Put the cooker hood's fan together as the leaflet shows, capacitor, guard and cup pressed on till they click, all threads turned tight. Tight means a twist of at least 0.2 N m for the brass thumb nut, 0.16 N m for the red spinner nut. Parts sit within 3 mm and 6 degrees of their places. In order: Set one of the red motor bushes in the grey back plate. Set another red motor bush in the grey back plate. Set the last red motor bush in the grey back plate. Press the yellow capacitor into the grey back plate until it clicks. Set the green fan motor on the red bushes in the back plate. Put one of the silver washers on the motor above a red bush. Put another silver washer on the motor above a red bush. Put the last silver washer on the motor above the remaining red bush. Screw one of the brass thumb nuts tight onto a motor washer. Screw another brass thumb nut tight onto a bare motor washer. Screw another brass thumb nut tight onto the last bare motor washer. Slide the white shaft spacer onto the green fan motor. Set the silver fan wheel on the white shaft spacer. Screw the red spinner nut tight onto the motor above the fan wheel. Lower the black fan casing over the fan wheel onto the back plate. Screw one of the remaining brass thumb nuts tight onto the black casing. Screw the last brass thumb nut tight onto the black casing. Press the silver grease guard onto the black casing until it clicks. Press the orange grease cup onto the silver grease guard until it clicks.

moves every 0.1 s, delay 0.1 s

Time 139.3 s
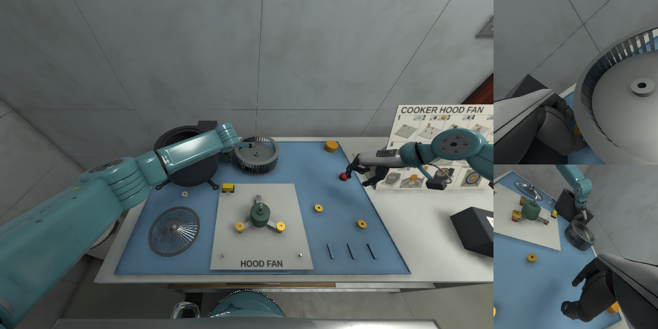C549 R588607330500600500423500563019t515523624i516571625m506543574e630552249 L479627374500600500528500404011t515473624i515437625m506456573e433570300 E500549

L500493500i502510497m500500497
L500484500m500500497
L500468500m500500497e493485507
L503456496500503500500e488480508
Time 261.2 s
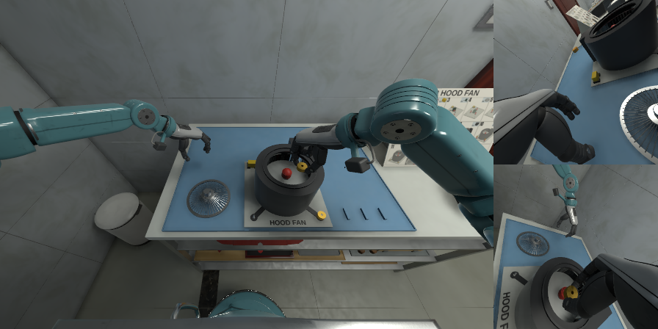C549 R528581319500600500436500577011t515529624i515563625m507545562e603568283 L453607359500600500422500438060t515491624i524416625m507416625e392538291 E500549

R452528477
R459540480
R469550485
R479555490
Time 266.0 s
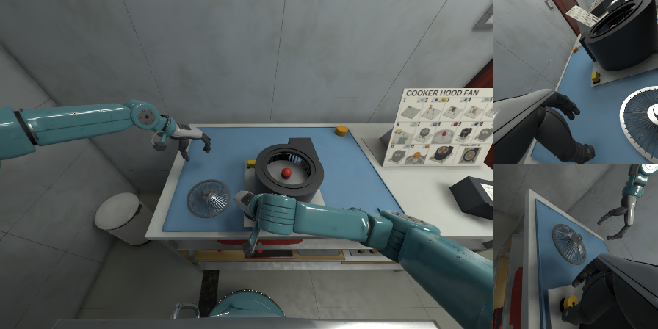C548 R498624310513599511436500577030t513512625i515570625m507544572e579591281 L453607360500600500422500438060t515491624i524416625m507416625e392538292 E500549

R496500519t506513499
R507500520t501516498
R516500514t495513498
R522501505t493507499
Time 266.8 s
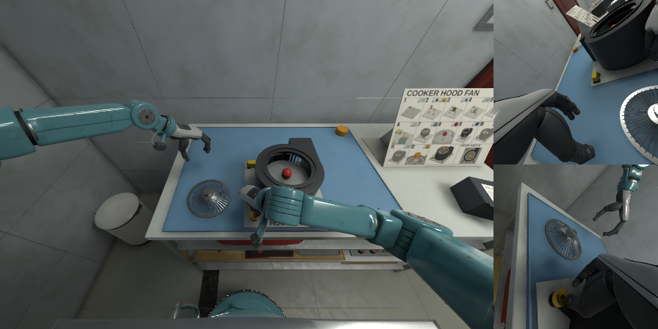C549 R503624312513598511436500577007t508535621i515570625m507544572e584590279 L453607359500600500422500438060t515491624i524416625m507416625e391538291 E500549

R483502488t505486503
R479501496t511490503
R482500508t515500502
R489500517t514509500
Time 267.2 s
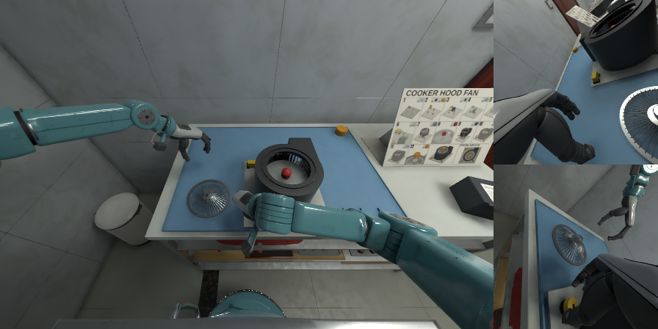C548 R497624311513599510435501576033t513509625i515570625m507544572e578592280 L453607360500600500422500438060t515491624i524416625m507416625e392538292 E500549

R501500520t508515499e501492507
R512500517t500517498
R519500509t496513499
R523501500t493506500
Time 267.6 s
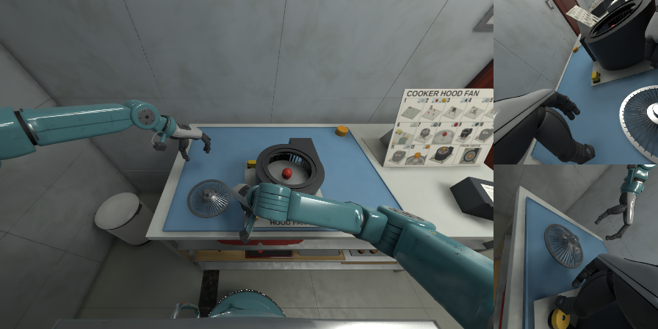C548 R499624316512599511436500577010t528531623i515570625m507544572e581589281 L453607359500600500422500438060t515491624i524416625m507416625e392538291 E500549

R518503489t491498501
R509503481t489490503
R498503479t489483504
R489504482499499499500t493476505
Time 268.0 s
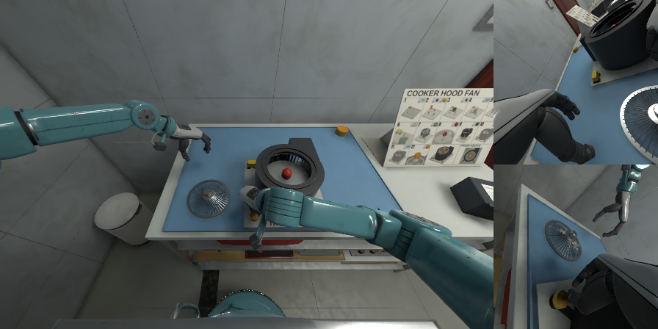C549 R502623312513598512436499577000t511545619i515570625m507544572e583590278 L453607359500600500422500438060t515491624i524416625m507416625e392538291 E500549

R484504489t500471506
R483503498t504469506
R487502504t510470506
R494503509t515473505
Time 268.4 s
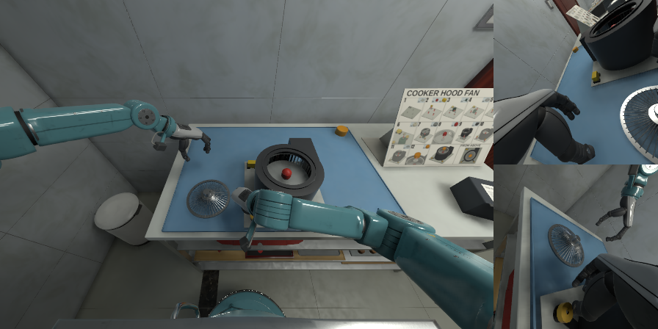C549 R497624313513598512435499576014t498527621i515570625m507544572e577591281 L453607359500600500422500438060t515491624i524416625m507416625e392538291 E500549

R505503509t519479504
R515504506t523484502
R520505498t521487501
R519505488t517489500e520499492
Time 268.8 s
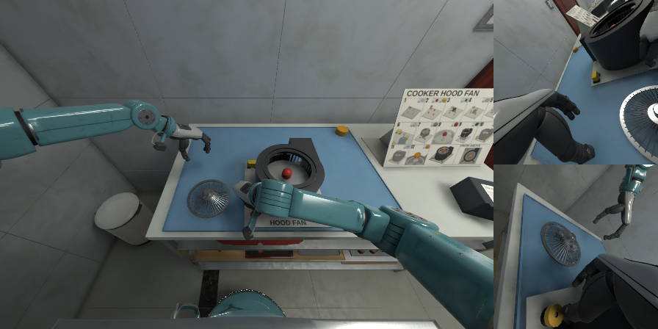C549 R501624317514598511435500576024t515518625i515570625m507544572e582589280 L453607359500600500422500438060t515491624i524416625m507416625e392538291 E500549

R510503480t513492500
R499501478t509499500
R490501485t495509500m500500501
R485501492t489513499m500500502
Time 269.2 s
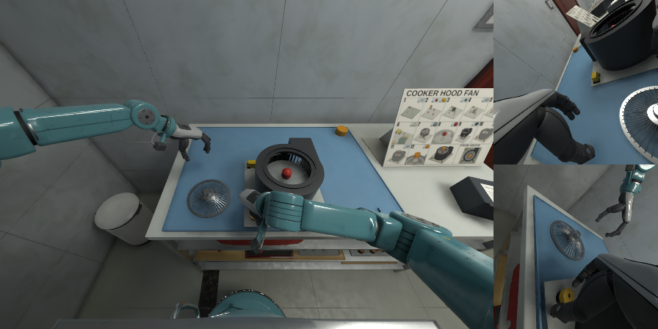C548 R503624310513599511435500576031t527510625i515570625m507544572e584590279 L453607359500600500422500438060t515491624i524416625m507416625e392538291 E500549

R493500489t490512499
R507500481
R520500490t498503500
R527500510
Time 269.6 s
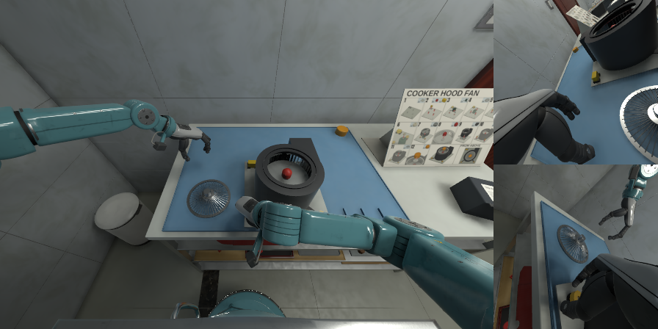C548 R503624305513599511435500576019t516523624i515570625m507544574e585592276 L453607359500600500422500438060t515491624i524416625m507416625e392538292 E500549

R517500522i500499500
R500501522i500495500
R482500507i500498500e482500510
R473500488e474506507
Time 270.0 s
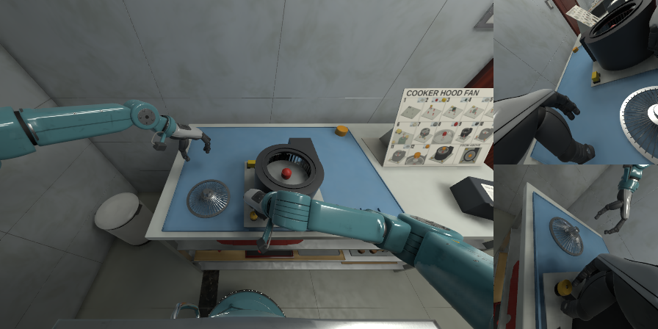C549 R505625312513599511435500576018t516524624i515570625m507544574e587590277 L453607359500600500422500438060t515491624i524416625m507416625e391538291 E500549

R478499484
R488499490t504506499
hold
Rt501501500
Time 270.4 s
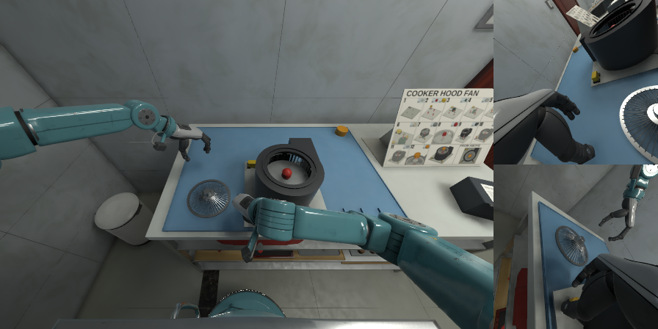C549 R499625307513599511436500576017t515524624i515569625m507544574e580592279 L453607359500600500422500438060t515491624i524416625m507416625e392538291 E500549

hold
R505500494
R512500487
R521500496
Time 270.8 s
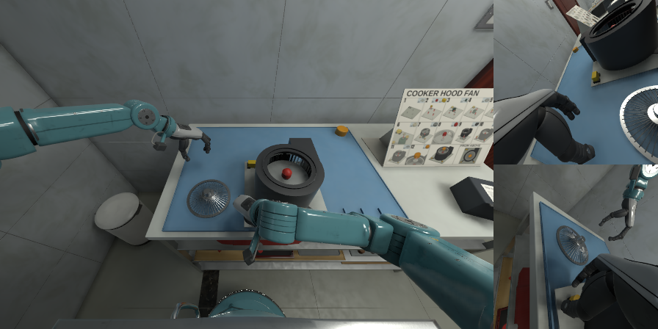C549 R500624305513599511435500576017t516524624i515569625m507544574e581592278 L453607359500600500422500438060t515491624i524416625m507416625e392538291 E500549

R527500513
R517500523
R500501522
R482500506t499500500
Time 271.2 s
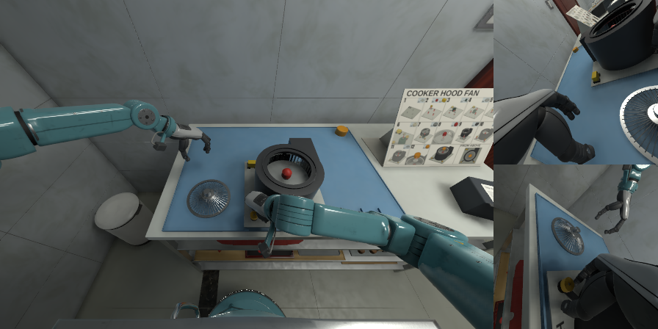C549 R507625311513599511435500576018t516524624i515570625m507544574e588589277 L453607359500600500422500438060t515491624i524416625m507416625e391538291 E500549

R473499487
R483500478
R500499478t505505500e501504496
R518500493t502503500e519495495
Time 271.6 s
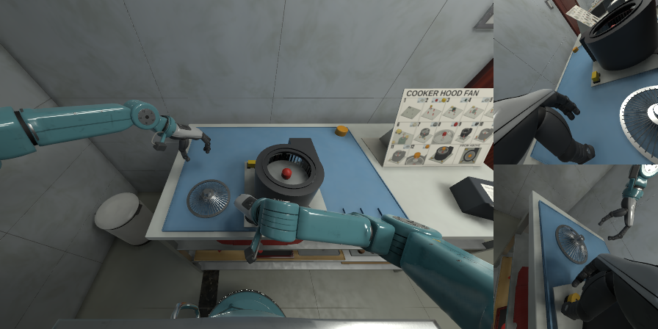C548 R501624304513599511435500576018t514523625i515570625m507544574e582592277 L453607359500600500422500438060t515491624i524416625m507416625e392538291 E500549

R527500513t501501500
R517501523
R500501522
R482500507
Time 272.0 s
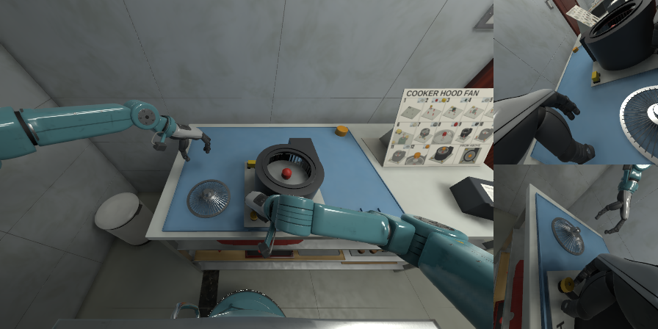C549 R507625311513599511436500576017t515524625i515570625m507544574e588589277 L453607359500600500422500438060t515491624i524416625m507416625e391538291 E500549

R473500487
R483500477
R500499477
R518500493
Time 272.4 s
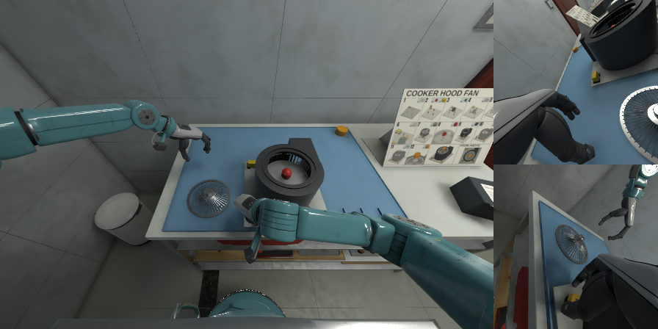C548 R501625304513599511435500576018t515523625i515570625m507544574e582592277 L453607359500600500422500438060t515491624i524416625m507416625e392538291 E500549

R527500513e528488498
R517500523
R501501522
R482500507
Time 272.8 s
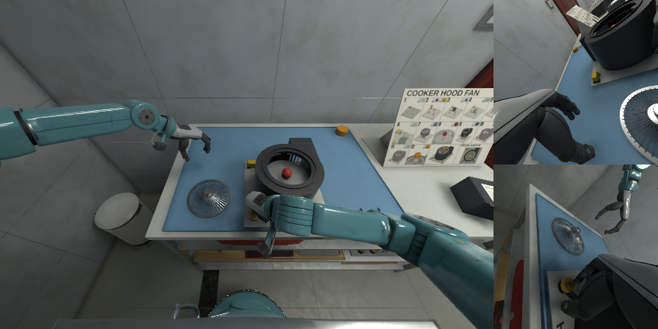C549 R507624311513599511435500576018t515524625i515570625m507544574e588589278 L453607359500600500422500438060t515491624i524416625m507416625e391538291 E500549

R473500487
R483500477
R500500477
R518501494
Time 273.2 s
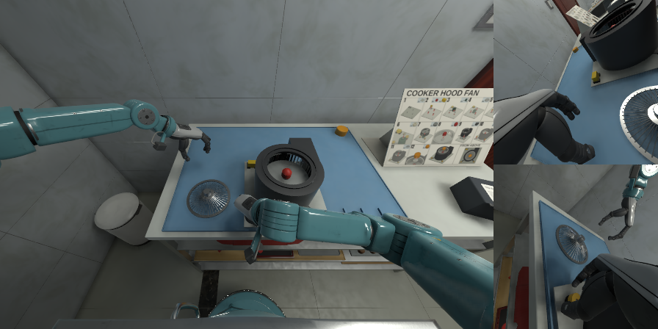C548 R500624305513599511435500576019t515523625i515570625m507544574e582592278 L453607359500600500422500438060t515491624i524416625m507416625e392538291 E500549

R527500513
R517500523
R501501522e499492509
R483500506e483500510
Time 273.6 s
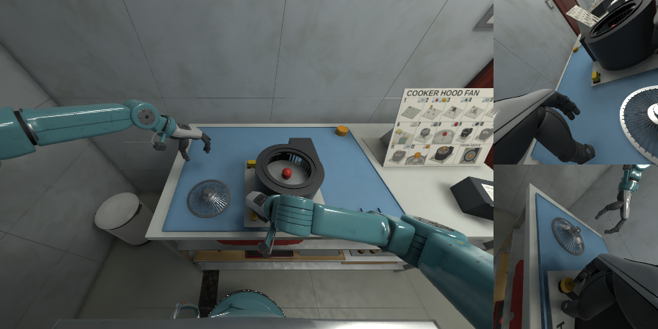C549 R507625310513599511436500576018t515524625i515570625m507544574e589589276 L453607359500600500422500438060t515491624i524416625m507416625e391538291 E500549

R472500487e473508506
R478500484
R488499491
Rt502504499
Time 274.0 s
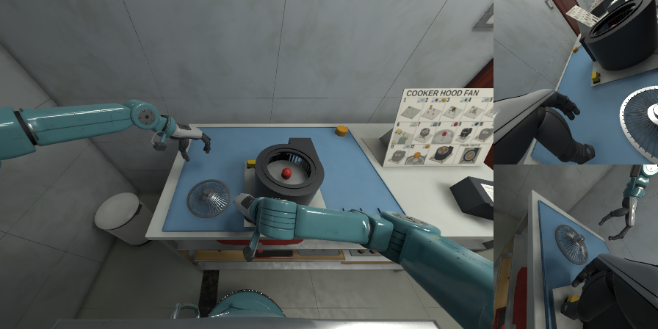C548 R499625307513599511435500576019t515522625i515570625m507544574e581591279 L453607359500600500422500438060t515491624i524416625m507416625e392538292 E500549

Rt500501500
R501500499
R505500494
R512500487
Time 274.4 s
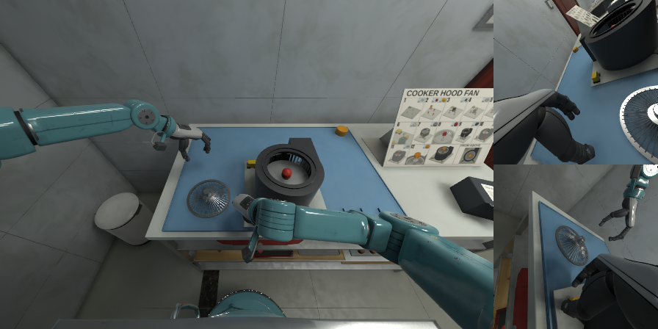C549 R500625306513599511435500576018t515524625i515570625m507544574e581591279 L453607359500600500422500438060t515491624i524416625m507416625e392538291 E500549

R521500496
R527500513
R517501523i500499500
R500501522
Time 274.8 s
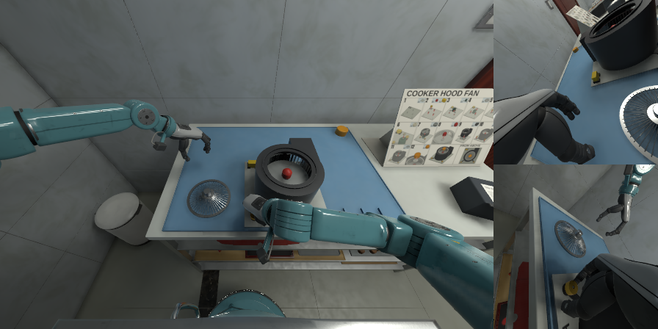C549 R508625309513599511435500576018t515524625i515571626m507544574e589589277 L453607359500600500422500438060t515491624i524416625m507416625e392538291 E500549

R482500506
R472500487
R483500478
R499499477t507504500e501503496
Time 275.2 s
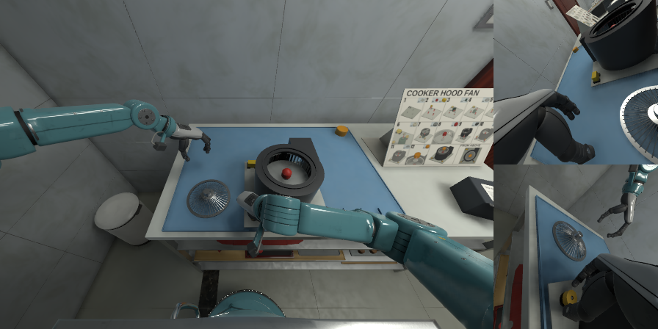C549 R500625308513599511435500576022t511520625i515570625m507544574e583591278 L453607359500600500422500438060t515491624i524416625m507416625e391538291 E500549

R518500493t503503500
R527500513
R518500523
R501501523
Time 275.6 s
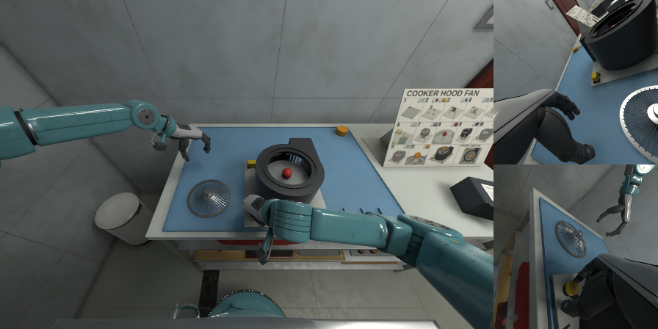C549 R508625309513599511435500576018t516524625i515571626m507544574e589589277 L453607359500600500422500438060t515491624i524416625m507416625e392538291 E500549

R482500506
R473500487
R483500477
R499499477t504505499
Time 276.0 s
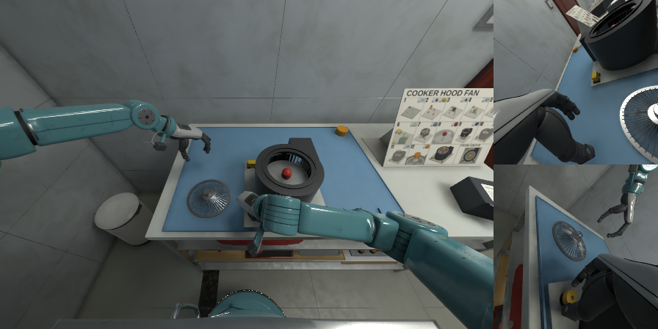C549 R501625308513599511435500576022t513520625i515570625m507544574e583590279 L453607359500600500422500438060t515491624i524416625m507416625e392538291 E500549

R517500494
R527500513e528487497
R518500522t500499500
R501501522t500499500
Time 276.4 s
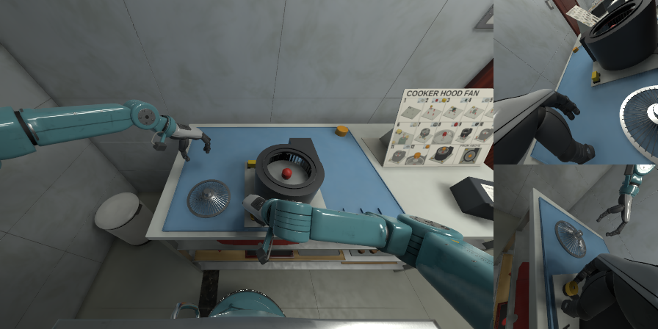C549 R508625308513599511436500576018t515525624i515572626m507544574e588590277 L453607360500600500422500438060t515491624i524416625m507416625e392538291 E500549

R482500507
R473500488
R480500483500494500500
R492499490500484501500t504506500
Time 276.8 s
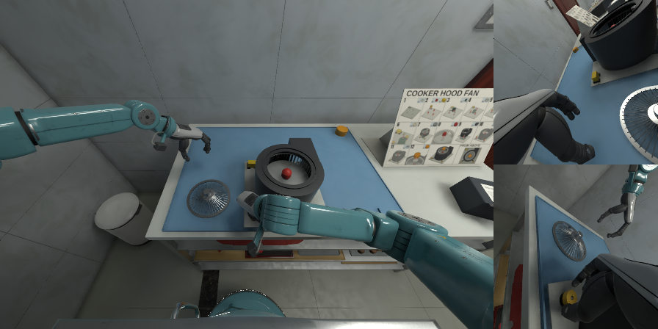C549 R500625308513599511435500576023t512519625i515570625m507544574e583590279 L453607359500600500422500438060t515491624i524416625m507416625e392538291 E500549

R505500499500471500500t502505500
R512501501500459500500
R513500502500460500500e533467509
R510499502500470501500i500499500e522472508
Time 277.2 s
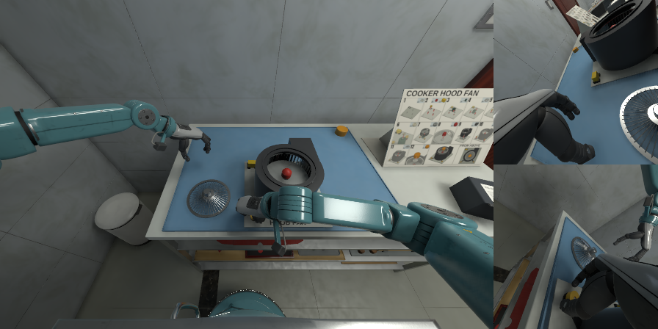C548 R503625307506598517405501532017t517525625i515570625m507544574e594580282 L453607359500600500422500438060t515491624i524416625m507416625e391538291 E500549

R505500501499483501500t499500500i500495500
R502500501500493500500t499499500
Ri500495500
R500500500t499503499i500498499
